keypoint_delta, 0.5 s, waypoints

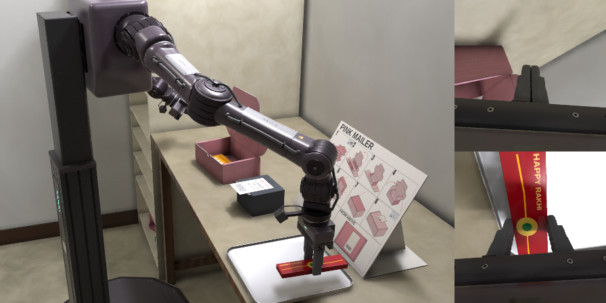R 206 771 1134, 0 100 0, -25 0 97, 43. L -103 709 2031, 81 59 -7, 39 -44 81, 0. Base. Camera 827, 0 38 92, 100 0 0

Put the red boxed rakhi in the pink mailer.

R500427500498500509503500491 L500427500502498504498502496 B500500500
